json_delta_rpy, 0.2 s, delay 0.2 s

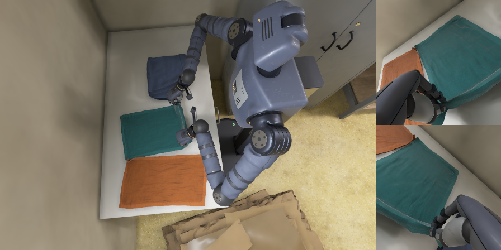R 380 -158 900, -14 6 -99, 98 11 -14, 0, tips 17 37 125, 22 52 126, 9 53 126, -12 47 121, -28 49 109. L 357 54 900, -14 -8 -99, -99 -6 14, 0, tips 14 -38 124, 21 -52 126, 3 -50 124, -13 -47 122, -28 -49 109. Base. Camera 355 383 2025, -2 -33 -94, -99 12 -2

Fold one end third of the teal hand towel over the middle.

{"right": {"position": {"x": 24.9, "y": 1.8, "z": 4.1}, "rotation": {"roll": -0.4, "pitch": 3.4, "yaw": 0.0}}, "left": {"position": {"x": 25.3, "y": 3.2, "z": 4.4}, "rotation": {"roll": 0.2, "pitch": 3.6, "yaw": -0.1}}}
